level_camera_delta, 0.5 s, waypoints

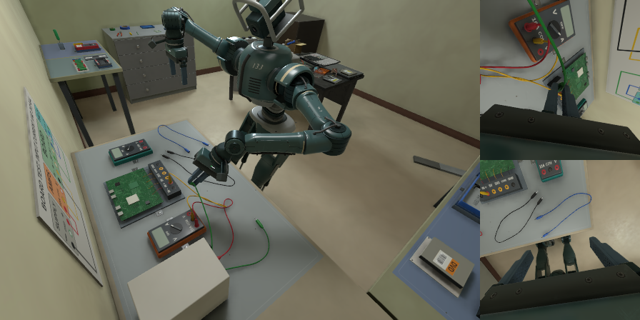R -239 384 958, 0 100 0, -57 0 82, 110. L -123 567 524, -64 76 -8, -77 -64 6, 10. Base. Camera 709, 4 66 75, 100 -6 0

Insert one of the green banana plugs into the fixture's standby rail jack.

R500500500 L386488592426547480491 B500500500
